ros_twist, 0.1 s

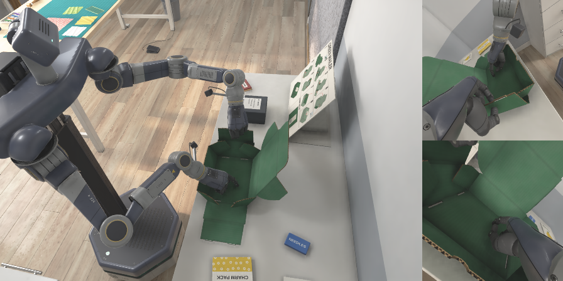R 554 -15 5, 7 2 -100, 99 13 7, 0, tips 33 78 94, 29 111 121, 5 40 63, -10 37 59, -22 38 55. L 580 173 109, 2 4 -100, -21 98 3, 0, tips 17 -31 110, 20 -44 106, 7 -47 62, -10 -43 56, -22 -42 50. Base. Camera 726 -609 973, -20 64 -74, 97 21 -8

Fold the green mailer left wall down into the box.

right_twist: {linear: {x: 0.000, y: 0.000, z: 0.000}, angular: {x: 0.00, y: 0.00, z: 0.00}}
right_gripper: {position: 0.000}
right_thumb: {thumb_x: 0.000, thumb_y: 0.000, thumb_z: 0.000}
right_index: {index_x: 0.000, index_y: 0.000, index_z: 0.000}
right_middle: {middle_x: 0.000, middle_y: 0.000, middle_z: 0.000}
right_ring: {ring_x: 0.000, ring_y: 0.000, ring_z: 0.000}
right_little: {little_x: 0.000, little_y: 0.000, little_z: 0.000}
left_twist: {linear: {x: -0.001, y: -0.130, z: -0.007}, angular: {x: 0.26, y: 0.09, z: -0.02}}
left_gripper: {position: 0.000}
left_thumb: {thumb_x: 0.000, thumb_y: 0.000, thumb_z: 0.000}
left_index: {index_x: 0.000, index_y: 0.000, index_z: 0.000}
left_middle: {middle_x: 0.000, middle_y: 0.000, middle_z: 0.000}
left_ring: {ring_x: 0.000, ring_y: 0.000, ring_z: 0.000}
left_little: {little_x: 0.000, little_y: 0.000, little_z: 0.000}
cmd_vel: {linear: {x: 0.000, y: 0.000}, angular: {z: -0.01}}
